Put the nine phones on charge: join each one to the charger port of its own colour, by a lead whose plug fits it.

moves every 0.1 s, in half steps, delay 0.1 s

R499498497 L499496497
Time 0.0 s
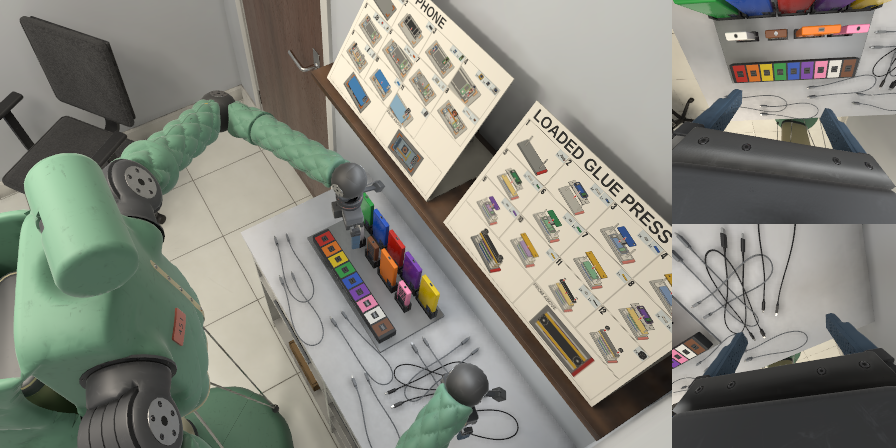C557 R562857343500600500523500403110e478847261 L502833461500600500523500403110e407800541

B499503499
B496510497
L496498499 B491519493
B487529489
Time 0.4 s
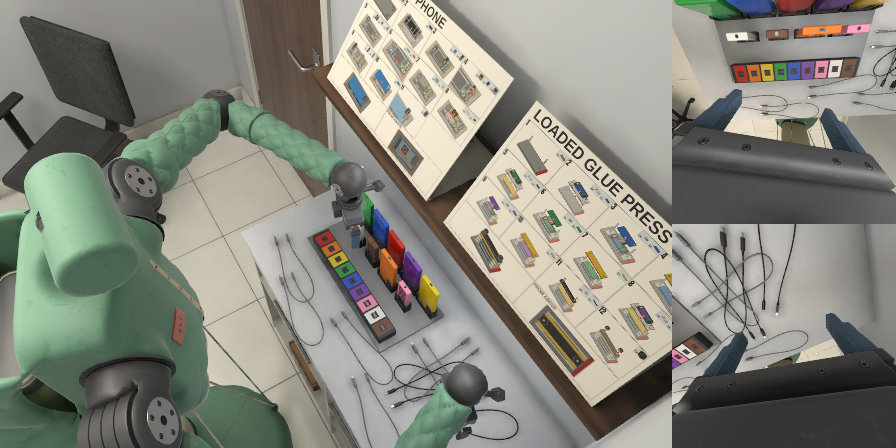C557 R561858344500600500522500403110e477847262 L502833462500600500523500403110e406799543

B483537486
R493494506 B480545484
B477550483
B476554481
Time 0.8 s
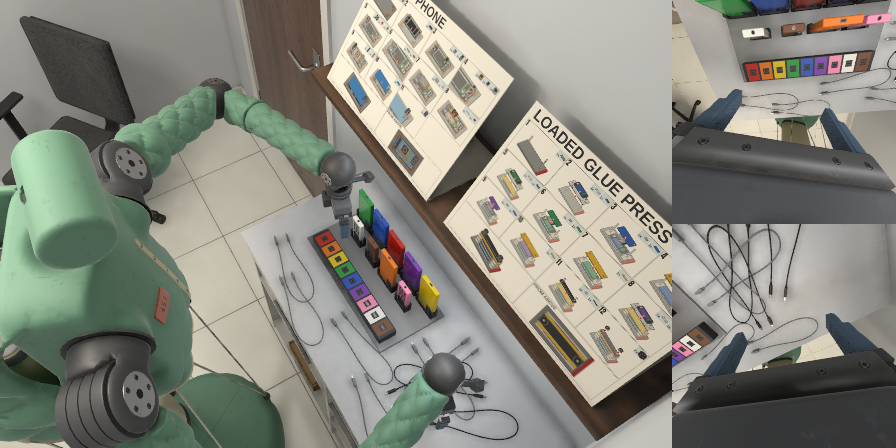C557 R549857351500600500518500402110e463848271 L494833472500600500519500402110e403799554

B475556480
B476554481
B477551482
B479548483
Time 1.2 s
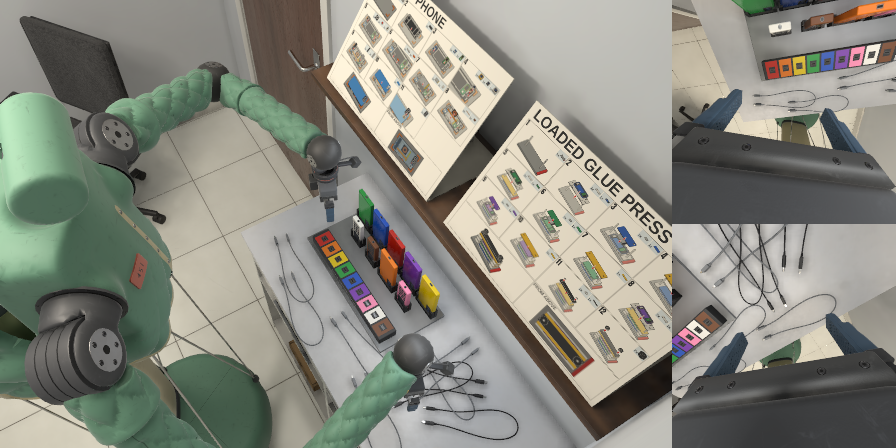C557 R534857362500600500513500401110e444847286 L486833485500600500513500401110e400800572

B482541485
B485533489
B489524492
B494514495
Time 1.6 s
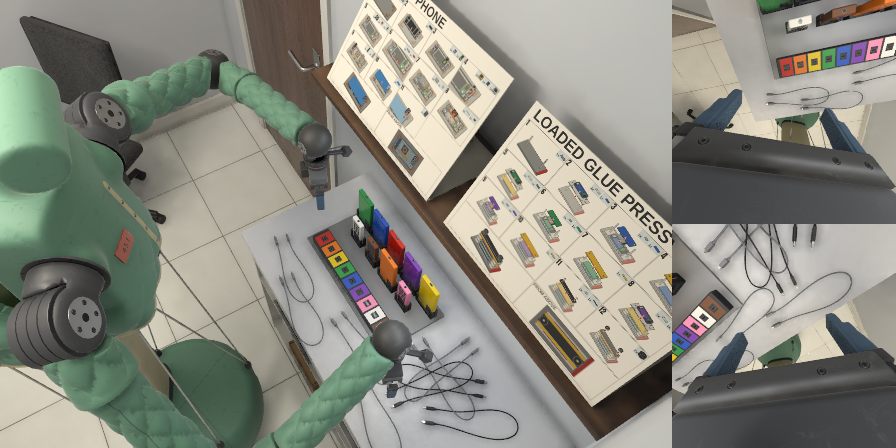C557 R523857370500600500509500400110e429847298 L480833495500600500509500400110e398800585

hold
hold
hold
hold
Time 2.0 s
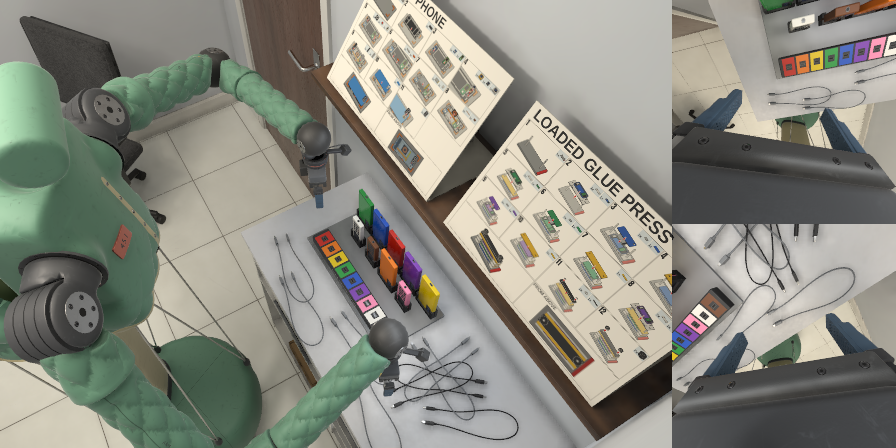C557 R522858370500600500509500400110e426847300 L480833495500600500509500400110e398800588

hold
R504490500492498503500e539468483 L495496502
R517484494485494507500e572430457
R541468494476484495500e594402444
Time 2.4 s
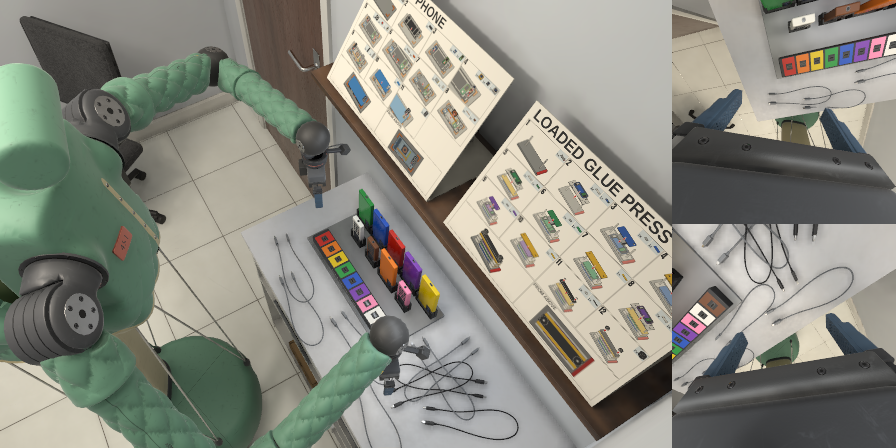C557 R523856370498600496510496401110e428846299 L479833496500600500509500400110e397800589

R558458501472474477500e596390445
R562454511483464459500e566406444
R556454517497460452500e527438452
R540460518506464462500
